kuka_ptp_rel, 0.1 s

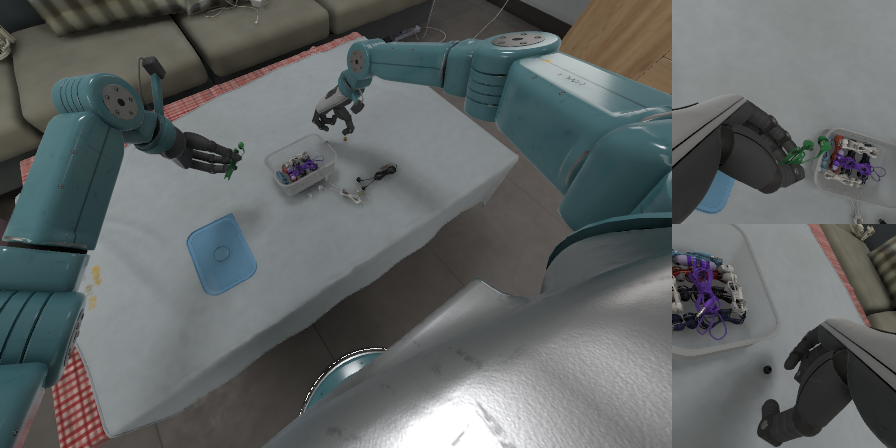R joints 96 40 -88 51 99 -46 -31, 729 -338 46, -13 -10 -99, 81 56 -16, 27, tips 16 14 112, 17 69 108, 6 43 74. L joints 87 1 -48 59 53 -87 100, 690 -48 154, -25 -76 -60, -47 -44 76, 12, tips 15 -31 124, 22 -59 125, 5 -56 125. Torso joints 16. Camera 274 -35 566, 36 -25 -90, -56 -83 0

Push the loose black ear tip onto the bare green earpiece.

R: PTP_REL {A1 -0.67, A2 0.41, A3 0.25, A4 0.69, A5 -0.17, A6 1.65, A7 0.76}
R: GRIP(16.8)
R: SET_thumb({thumb_x 0.9, thumb_y 4.1, thumb_z 0.4})
R: SET_index({index_x 1.4, index_y -2.7, index_z 0.0})
L: GRIP(0.0)
